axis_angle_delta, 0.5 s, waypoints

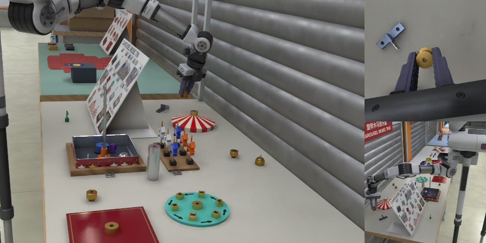R 791 244 84, -14 35 -93, 92 39 0, 21. Base. Camera 267 -1338 509, 30 90 -31, 95 -29 7

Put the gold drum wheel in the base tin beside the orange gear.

position: -4.4 -10.0 15.8; rotation: 0.01 0.02 -1.00 14.9; gripper: 0.0
